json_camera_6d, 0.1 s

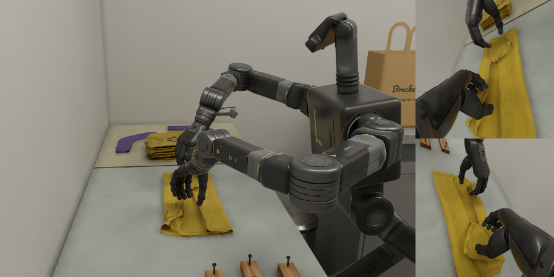R -41 84 1348, -1 95 31, -64 24 -73, 46, tips 15 17 124, 21 77 125, 4 77 125, -13 78 122, -28 80 109. L -40 169 1181, -2 95 31, 61 25 -75, 41, tips 15 -20 124, 21 -75 125, 4 -76 125, -13 -76 122, -27 -78 109. Base. Camera 587, 1 -95 -31
{"right": {"position": [-0.041, 0.084, 1.348], "rotation": [0.768, 0.206, -0.606, -0.640, 0.239, -0.730], "gripper": 0.046, "thumb": [0.015, 0.017, 0.124], "index": [0.021, 0.077, 0.125], "middle": [0.004, 0.077, 0.125], "ring": [-0.013, 0.078, 0.122], "little": [-0.028, 0.080, 0.109]}, "left": {"position": [-0.040, 0.169, 1.181], "rotation": [0.789, -0.174, 0.589, 0.614, 0.253, -0.748], "gripper": 0.041, "thumb": [0.015, -0.020, 0.124], "index": [0.021, -0.075, 0.125], "middle": [0.004, -0.076, 0.125], "ring": [-0.013, -0.076, 0.122], "little": [-0.027, -0.078, 0.109]}, "base": [0.000, 0.000, 0.000]}

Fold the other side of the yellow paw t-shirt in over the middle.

{"right": {"position": [-0.032, 0.098, 1.331], "rotation": [0.863, 0.164, -0.477, -0.504, 0.270, -0.820], "gripper": 0.047, "thumb": [0.015, 0.016, 0.124], "index": [0.021, 0.077, 0.125], "middle": [0.004, 0.078, 0.125], "ring": [-0.013, 0.078, 0.122], "little": [-0.028, 0.080, 0.109]}, "left": {"position": [-0.067, 0.177, 1.146], "rotation": [0.750, -0.189, 0.634, 0.661, 0.249, -0.708], "gripper": 0.038, "thumb": [0.015, -0.023, 0.124], "index": [0.021, -0.073, 0.125], "middle": [0.004, -0.074, 0.125], "ring": [-0.013, -0.074, 0.122], "little": [-0.027, -0.076, 0.109]}, "base": [0.000, 0.000, 0.000]}
